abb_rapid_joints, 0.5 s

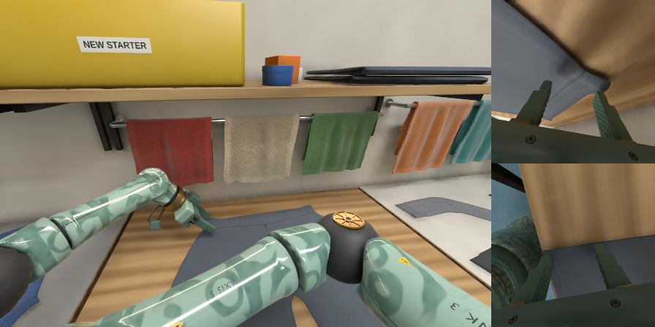R joints 102 -9 -92 108 -130 98 -9, 330 142 35, -2 18 -98, 99 11 0, 55. L joints 97 19 -79 50 125 -72 -30, 734 68 37, 18 -59 -79, 96 30 0, 55. Torso joints 148. Base. Head -5 25. Camera 252 -8 460, 90 -8 -42, -9 -100 0
T_ROB_R: MoveAbsJ [102.4,-8.8,-92.1,107.7,-129.7,97.6,-8.9], vmax, fine, tool0;
T_ROB_R: g_MoveTo 55.3;
T_ROB_L: MoveAbsJ [96.9,18.7,-79.1,50.5,125.1,-71.8,-29.7], vmax, fine, tool0;
T_ROB_L: g_MoveTo 55.2;
Set_torso [148.1];
Set_base [0.0,0.0,0.0];
Set_head [-5.0,25.0];

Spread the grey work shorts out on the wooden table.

T_ROB_R: MoveAbsJ [101.5,-8.2,-93.3,107.7,-130.3,96.6,-9.0], vmax, fine, tool0;
T_ROB_L: MoveAbsJ [95.9,18.1,-78.9,49.6,124.5,-71.1,-30.8], vmax, fine, tool0;
